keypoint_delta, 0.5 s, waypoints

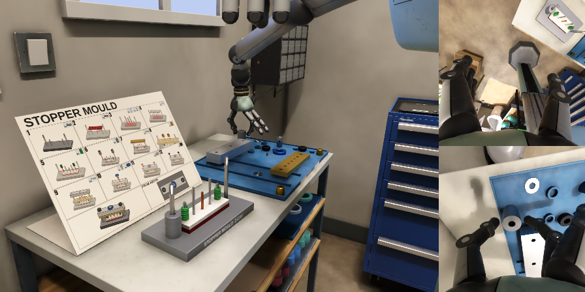R 94 362 1309, 4 100 -3, 81 -5 -58, 44, tips 0 -32 145, 23 102 129, 0 29 147, -23 103 129. L 44 -28 399, 0 100 0, 15 0 99, 126, tips 0 76 145, 23 -74 147, 0 -74 147, -23 -74 147. Base. Camera 418, 0 31 95, 100 -1 0

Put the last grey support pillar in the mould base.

R500502500505500496496500503t500504500i500500500m500496500r500501500 L501500500 B500500500
